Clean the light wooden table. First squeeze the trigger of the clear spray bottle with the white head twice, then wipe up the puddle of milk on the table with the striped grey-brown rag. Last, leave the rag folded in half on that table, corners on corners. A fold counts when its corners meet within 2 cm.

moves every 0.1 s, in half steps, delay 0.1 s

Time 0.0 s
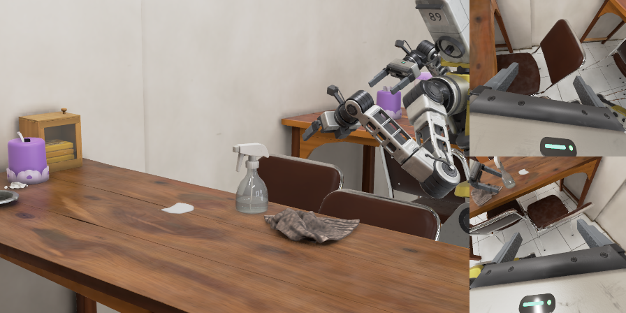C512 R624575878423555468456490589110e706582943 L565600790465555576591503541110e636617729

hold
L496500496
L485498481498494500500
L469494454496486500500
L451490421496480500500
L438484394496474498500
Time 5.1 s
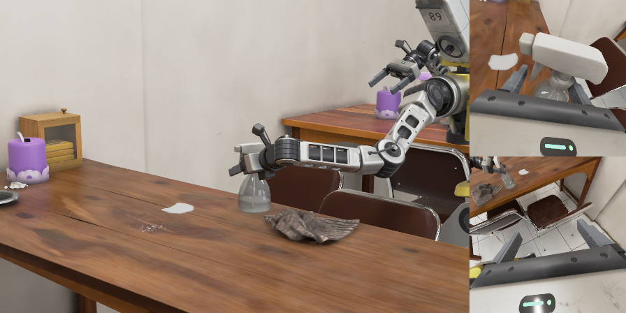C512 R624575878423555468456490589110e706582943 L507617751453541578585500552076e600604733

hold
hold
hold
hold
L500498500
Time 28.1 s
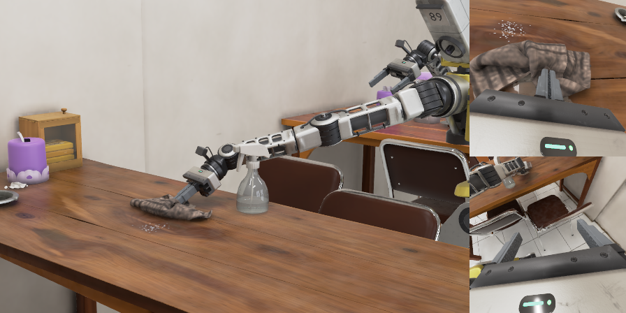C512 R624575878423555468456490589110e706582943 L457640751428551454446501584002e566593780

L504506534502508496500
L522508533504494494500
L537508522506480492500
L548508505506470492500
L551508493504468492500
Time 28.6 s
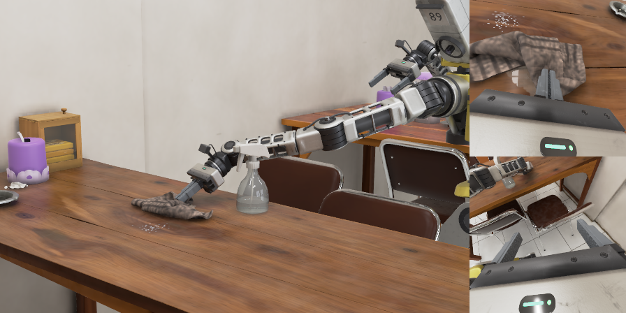C512 R624575878423555468456490589110e706582943 L462640758431554453443500582002e569595771

L545508485502470494500
L529510478502476496500
L510508473500486498500
L489508475498500498500
L471508480498512500500
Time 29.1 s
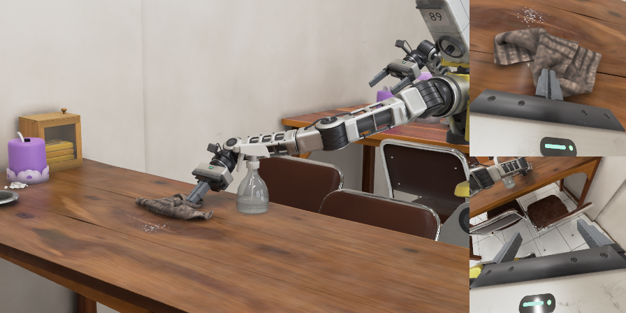C512 R624575878423555468456490589110e706582943 L469641754441556442429500571002e569595769

L463508490498522502500
L460508502498528504500
L465508508498526504500
L474508506500518502500
L484506505500510500500
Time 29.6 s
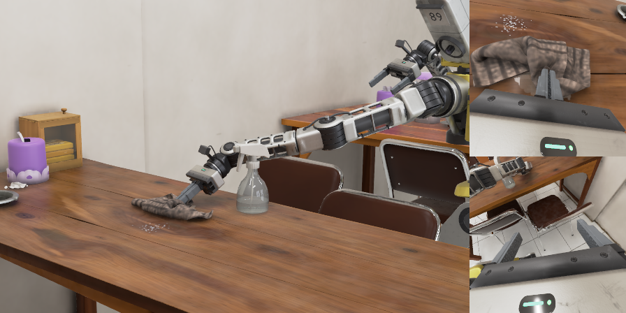C512 R624575878423555468456490589110e706582943 L460640753430553452444500583002e568594772

hold
hold
hold
L502508502502500498500
L510508505502496498500
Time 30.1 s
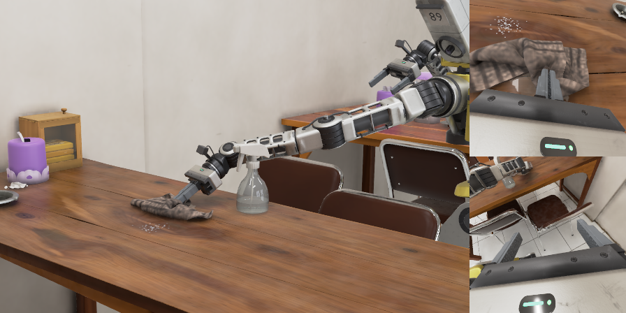C512 R624575878423555468456490589110e706582943 L459640754429553454446501584002e568594774

L522508507504488496500
L538508508504480494500
L546508507504472494500
L550508505504468494500
L550508503504466494500
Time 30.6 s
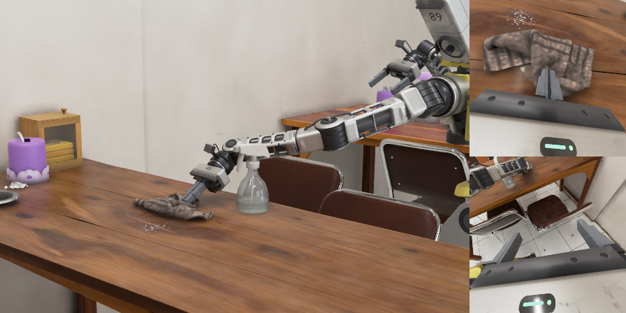C512 R624575878423555468456490589110e706582943 L467640755438556445433499574002e569594769

L550508497504464494500
L541508492504468496500
L525508487502474498500
L505508476500484498500
L488508467498492500500
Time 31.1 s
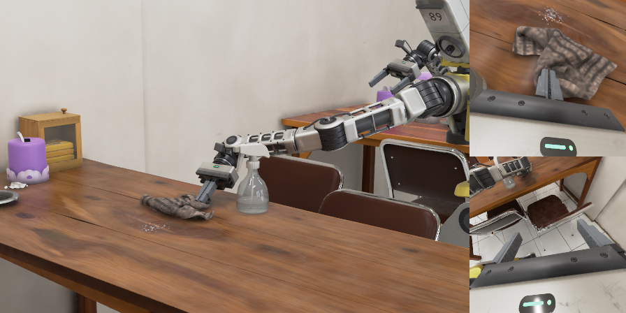C512 R624575878423555468456490589110e706582943 L476641755454558433417499556002e569595771

L480506475496500500500
L478506497498508500500
L487506517502512500500
L498506534504512498500
L512508537
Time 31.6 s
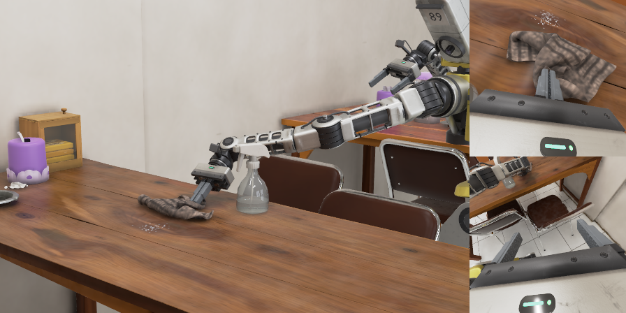C512 R624575878423555468456490589110e706582943 L472640753452557433419500559002e567594776

L524508534504498496500
L529508512504490496500
L529508490502484498500
L516508471500484498500
L496508462498488500500
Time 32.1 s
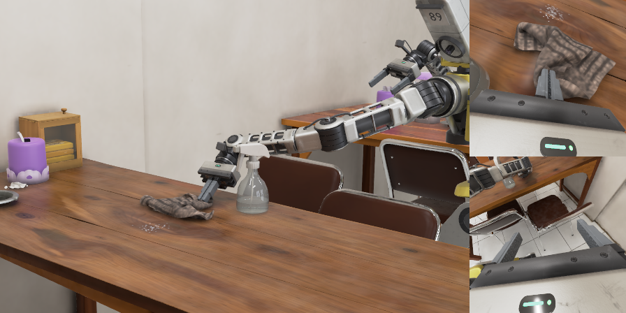C512 R624575878423555468456490589110e706582943 L478641757455558432416499555002e569595771

L480506465498496500500
L473506476498504500500
L476506501500510500500
L482506525502516500500
L496506538502514498500
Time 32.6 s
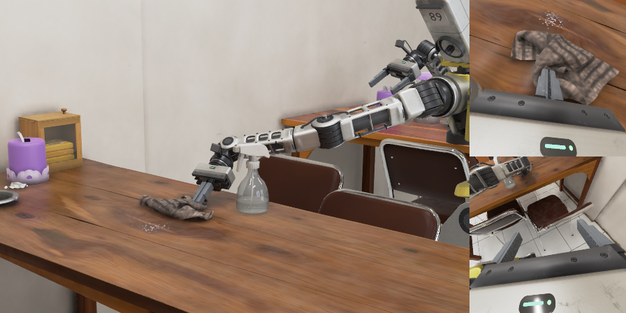C512 R624575878423555468456490589110e706582943 L473640752454557432417500556002e567594777

L516506535504504498500
L525508516504494498500
L525508487504488498500
L512508475502490498500
L492506473500498498500
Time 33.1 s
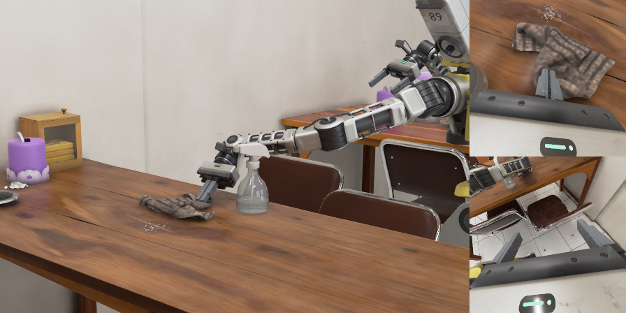C512 R624575878423555468456490589110e706582943 L477641756454558433417499556002e569595771

L479506483498504498500
L477508491498508500500
L482506497
L490508499500504500500
L496508500
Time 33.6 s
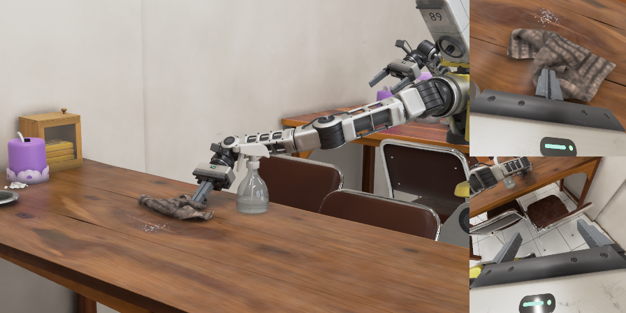C512 R624575878423555468456490589110e706582943 L473641753452557434419500558002e568594774

hold
hold
L496500500502502500500
L492488502502506500500
L484464505502514500500e502478470
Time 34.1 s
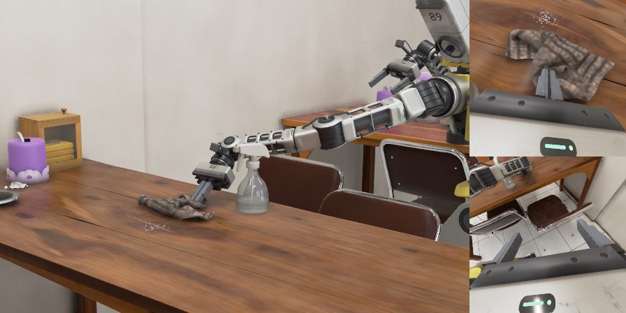C512 R624575878423555468456490589110e706582943 L472640754451557435420500560002e568594774

L474436506500524500500e501460458
L469416508500530500500e505452452
L467408510500536500500
L467404508500538500500
L472404504500538502500
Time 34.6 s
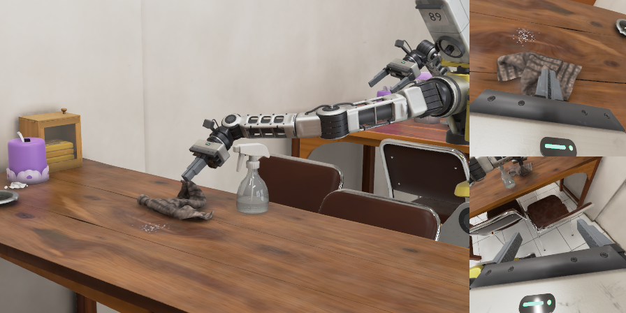C512 R624575878423555468456490589110e706582943 L465621756436558449437500578002e569585764

L478408501500538506500
L484412497500538508500
L490416493500538508500
L493418490498536508500
L497418480499536510500
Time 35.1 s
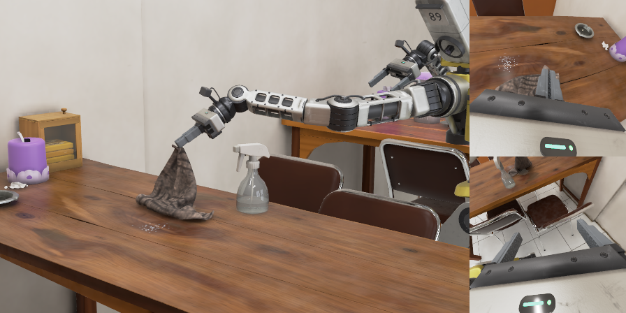C512 R624575878423555468456490589110e706582943 L461597755420554473467498594002e573577752

L502420468501536512500
L509422452501534516500
L514426439503532518500
L523432427503526520500
L531440418503520518500
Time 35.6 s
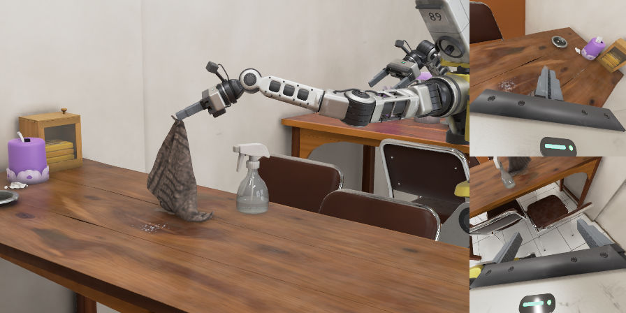C512 R624575878423555468456490589110e706582943 L462576743409542500497494600002e581572740

L539454414501512516500
L547466413501504512500
L554476411501500510500
L558480411502498508500
L560482409502496508500
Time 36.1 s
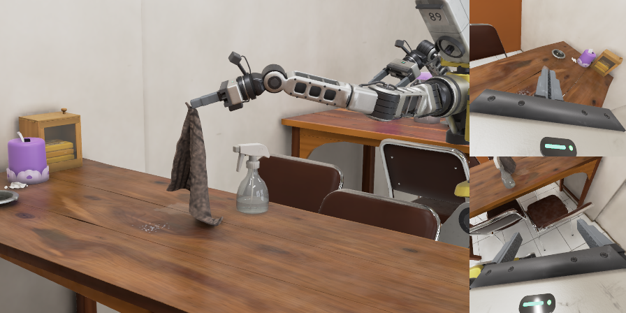C512 R624575878423555468456490589110e706582943 L474566720405530506504493600002e595566728

L560484409502494508500e552510471
L560482409500490504500e546506477
L562482412500484500500e543496479
L564480412498478498500
L566478410498474494500
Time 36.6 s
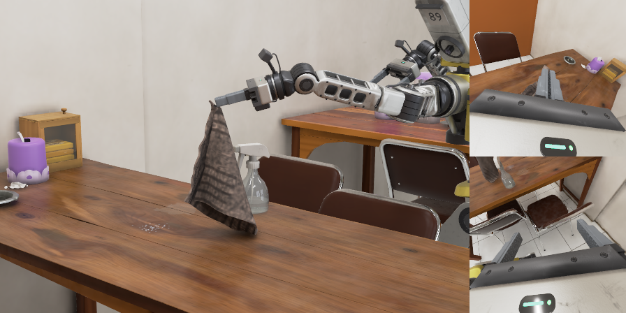C512 R624575878423555468456490589110e706582943 L491561695404526496494493600002e608566721

L565480414498470492500
L561480422499470490500
L548484441498476492500
L533490460498482494500
L517496479
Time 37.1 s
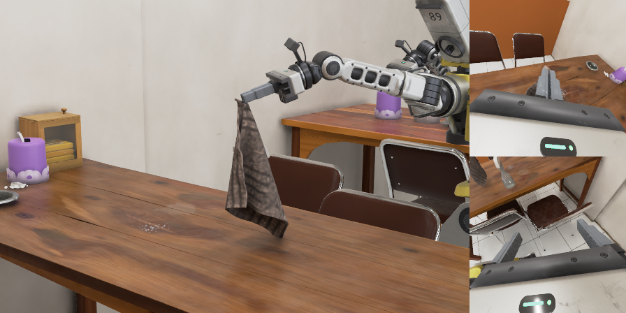C512 R624575878423555468456490589110e706582943 L506556676409533473470496595002e619557718

hold
L500500498500498500500
hold
hold
hold
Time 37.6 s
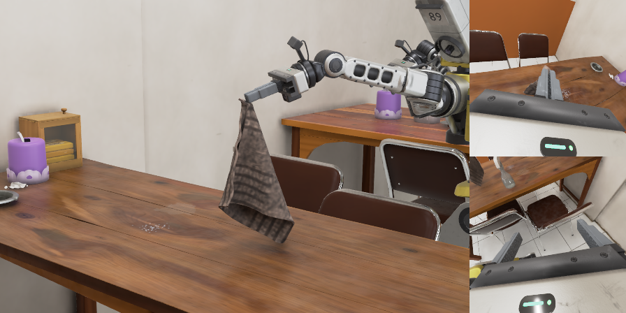C512 R624575878423555468456490589110e706582943 L507556674410533470467497594002e620555718

hold
hold
hold
hold
hold
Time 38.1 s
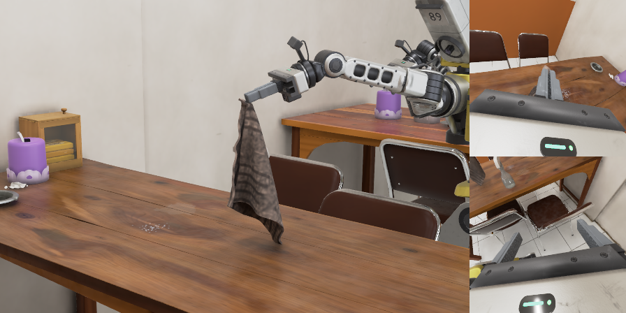C512 R624575878423555468456490589110e706582943 L507556674410533470467497594002e620555718

hold
hold
hold
hold
hold
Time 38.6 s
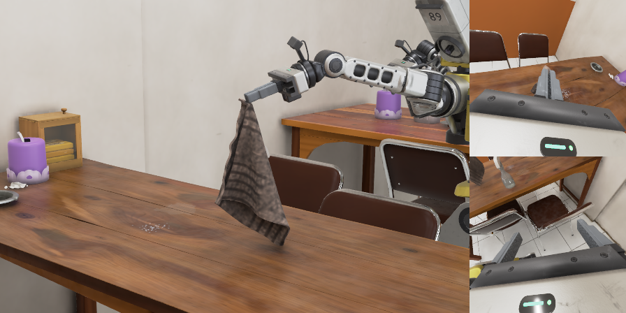C512 R624575878423555468456490589110e706582943 L507556674410533470467497594002e620555718

hold
hold
hold
hold
hold
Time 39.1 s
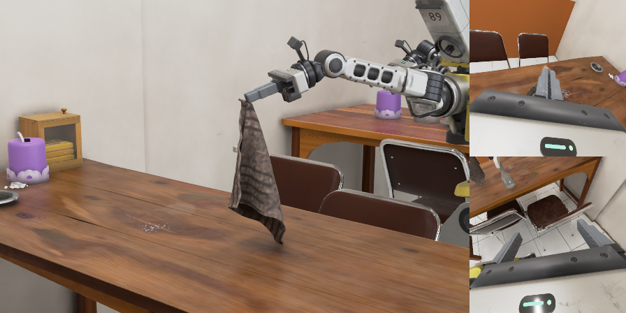C512 R624575878423555468456490589110e706582943 L507556674410533470467497594002e620555718

hold
hold
hold
hold
hold
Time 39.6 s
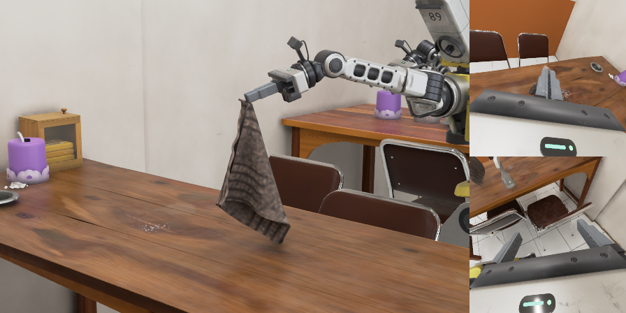C512 R624575878423555468456490589110e706582943 L507556674410533470467497594002e620555718

hold
hold
hold
hold
hold
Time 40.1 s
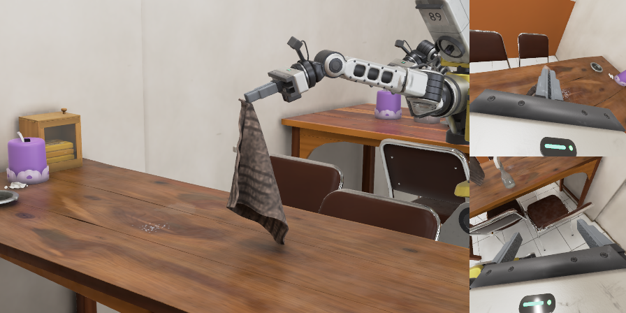C512 R624575878423555468456490589110e706582943 L507556674410533470467497594002e620555718

hold
hold
hold
hold
hold
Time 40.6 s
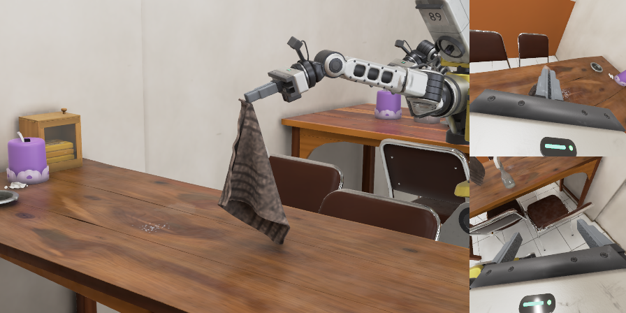C512 R624575878423555468456490589110e706582943 L507556674410533470467497594002e620555718

hold
hold
hold
hold
hold
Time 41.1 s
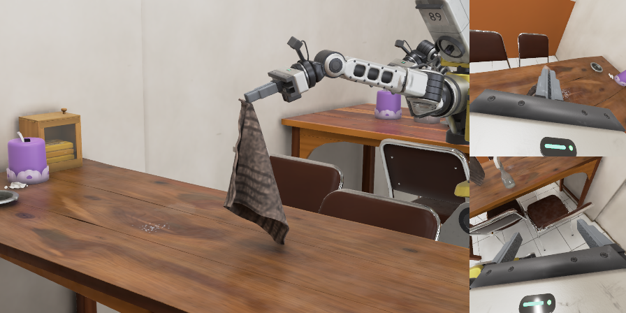C512 R624575878423555468456490589110e706582943 L507556674410533470467497594002e620555718

hold
hold
hold
hold
hold
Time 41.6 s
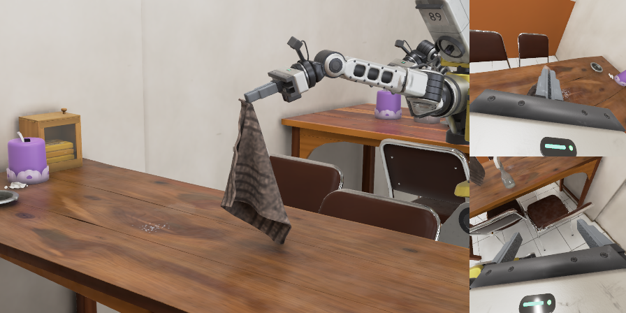C512 R624575878423555468456490589110e706582943 L507556674410533470467497594002e620555718

hold
hold
hold
hold
hold
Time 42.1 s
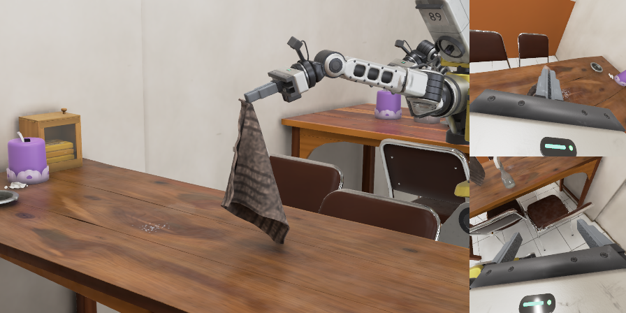C512 R624575878423555468456490589110e706582943 L507556674410533470467497594002e620555718

hold
hold
hold
hold
hold
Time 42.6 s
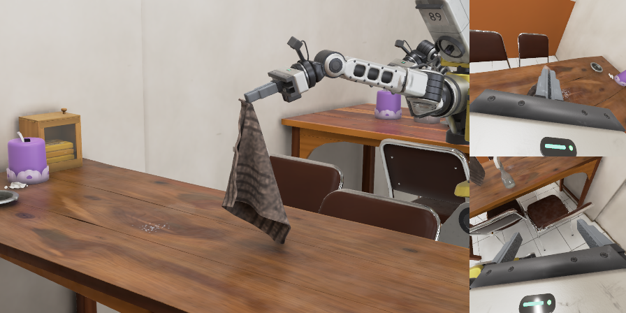C512 R624575878423555468456490589110e706582943 L507556674410533470467497594002e620555718

hold
hold
hold
hold
hold
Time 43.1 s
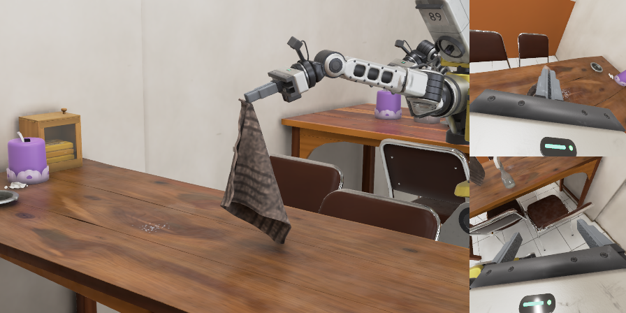C512 R624575878423555468456490589110e706582943 L507556674410533470467497594002e620555718

hold
hold
hold
hold
hold
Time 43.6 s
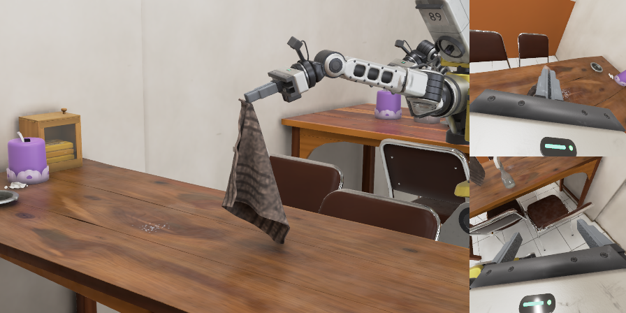C512 R624575878423555468456490589110e706582943 L507556674410533470467497594002e620555718

hold
hold
hold
hold
hold
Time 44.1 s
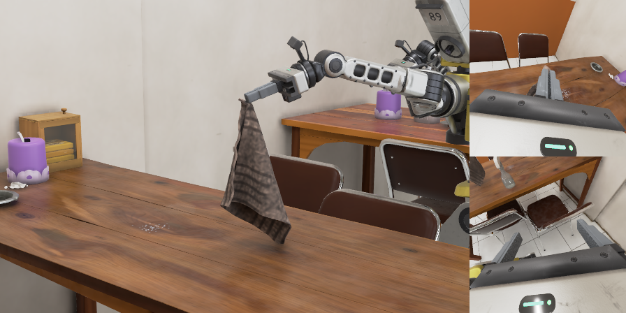C512 R624575878423555468456490589110e706582943 L507556674410533470467497594002e620555718

hold
Le500488502
Le504474506
Le504468508
Le500470508
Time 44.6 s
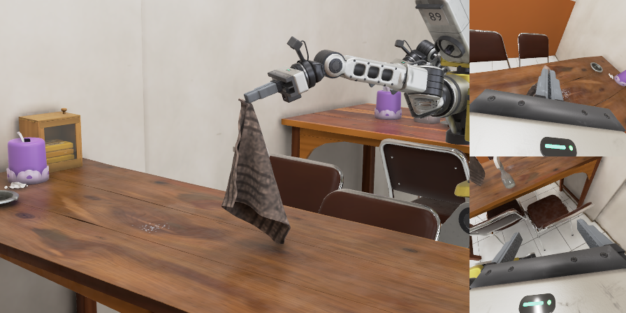C512 R624575878423555468456490589110e706582943 L507556674410533470467496594002e621552719

L508506498500498500500
L518516501500496498500
L536532502500494496500e540468504
L552548505502490494500e551454511
L568558506502486494500e551434523
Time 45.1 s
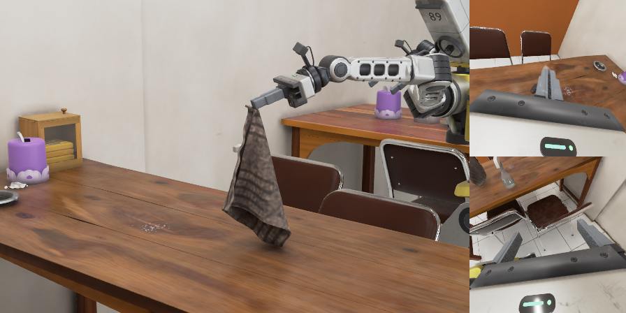C512 R624575878423555468456490589110e706582943 L512561674412535467464497593002e625546720

L572564508502486494500e531412544
L570564508502488492500e494398568
L564560508502488492500e459402582
L564558508502488494500e439422582
L570560506502486494500e433446572
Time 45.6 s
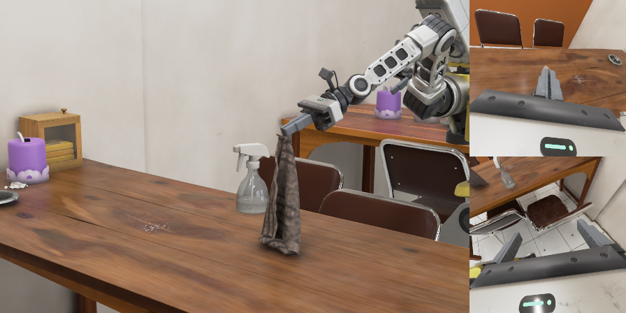C512 R624576878423556468456490589110e706582943 L530577676419540458453498588002e629523734

L574562507502484494500e445468553
L574564507502484494500e462484534
L574566507502486492500e471496518
L574566507502486492500e477502511
L572564508504486492500e478506505
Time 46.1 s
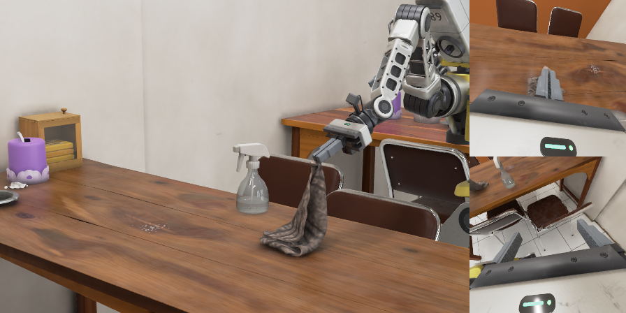C512 R624575878423555468456490589110e706582943 L550594678427546449442499582002e616515746

L570562508504488492500e464510506
L570560506504488492500e451516507
L570560506506488492500e452524503
L570558506506488494500e466526492
L570558506506488494500
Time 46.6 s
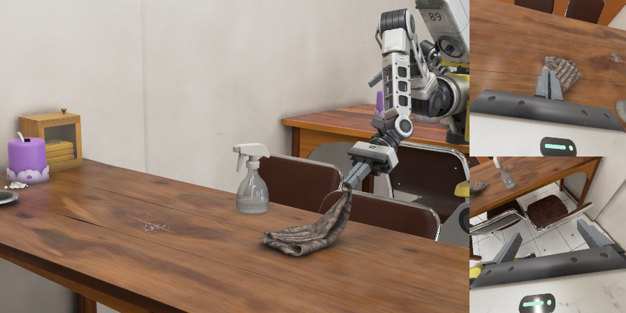C512 R624576878423556468456490589110e706582943 L569610680436553444433499575002e607519747

L570558506506488494500
L570558506506488492500
L570558508506488492500
L572558508506488492500
L570558508506488494500
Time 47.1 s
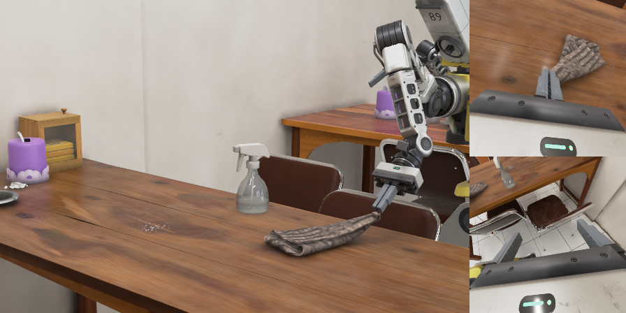C512 R624575878423555468456490589110e706582943 L588626682445559441426499567002e604526741

L566554506506490494500
L558546506504490494500
L542534505504492494500
L524520501
L510508501
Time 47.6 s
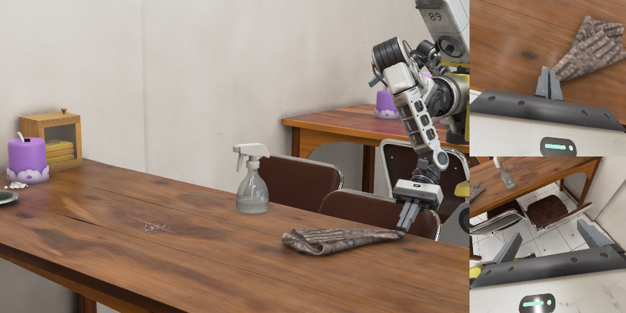C512 R624575878423555468456490589110e706582943 L602638683453564440421500561002e601537734

hold
hold
hold
L500498500500500500530
L500492500
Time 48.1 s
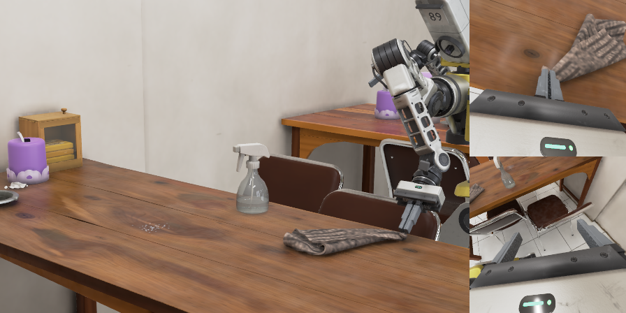C512 R624575878423555468456490589110e706582943 L603638683453565440421500561002e601538734

L498484500500502500500
L496474500500506500500
L490458499500512500500
L482444499500518500500
L460452496500524500500
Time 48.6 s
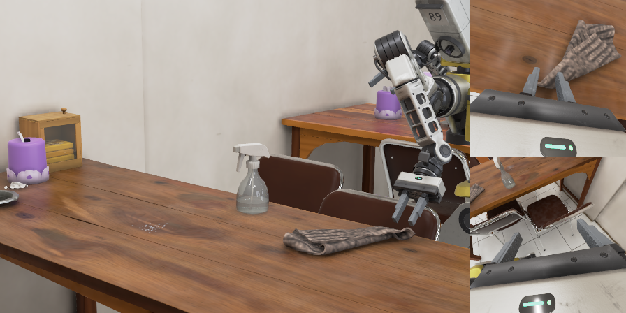C512 R624575878423555468456490589110e706582943 L601631683450564443425500566032e603533736

L436468492500528500500
L415486489500532500500
L401494486500534500500
L395498486500536500500
L395496488500536502500
